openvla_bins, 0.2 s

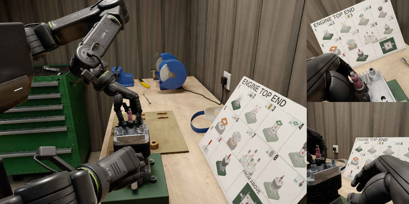R -63 130 476, -2 31 95, 85 -49 18, 11, tips 13 27 105, 18 51 105, 3 51 105, -10 52 102, -23 53 92. L -62 54 602, 14 99 2, -97 14 -20, 9, tips 13 -24 105, 13 -56 105, 6 -36 62, -8 -33 55, -18 -33 50. Base. Camera 462, -4 -94 -35

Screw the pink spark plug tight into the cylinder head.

128 128 128 128 128 128 34 128 128 128 128 128 128 128 128 128 128 128 128 128 128 128 128 128 128 129 163 141 21 128 129 128 128 129 128 128 128 128 128 128 128 128 128 128 128 128 128
